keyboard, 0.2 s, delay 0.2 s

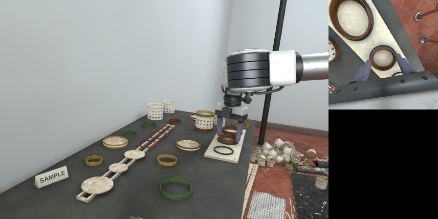R 264 325 913, 0 100 0, 73 0 -69, 70. Base. Camera 357, 1 25 97, 100 -5 0

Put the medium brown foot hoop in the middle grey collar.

> f5 x10
